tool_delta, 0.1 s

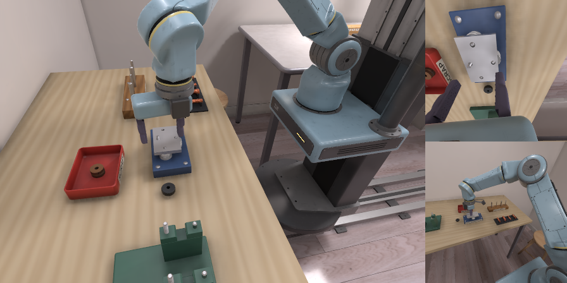R -61 309 399, -1 100 0, 94 1 35, 62. Base. Camera 384, 2 64 77, 100 -4 0

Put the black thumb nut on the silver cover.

R469482496499500460500
